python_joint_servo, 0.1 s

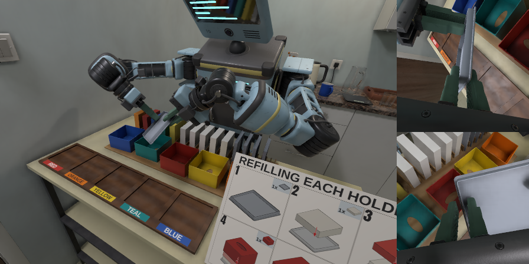R joints 111 47 -75 93 -50 90 -101, 463 -165 1047, -38 58 -72, 56 76 32, 15. L joints 101 20 -59 96 92 -70 -88, 508 -67 1077, 3 -75 -66, -36 61 -71, 12. Torso joints 417. Base. Camera 948 252 1339, -78 -38 -49, -47 88 5
right.servo_j([1.940, 0.827, -1.318, 1.619, -0.867, 1.576, -1.764])
right.gripper.move(0.015)
left.servo_j([1.764, 0.342, -1.034, 1.671, 1.607, -1.214, -1.534])
left.gripper.move(0.012)
torso.move(0.417)
base.move(0.000, 0.000, 0.000)

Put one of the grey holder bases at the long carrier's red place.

right.servo_j([1.935, 0.826, -1.320, 1.626, -0.870, 1.569, -1.758])
left.gripper.move(0.008)
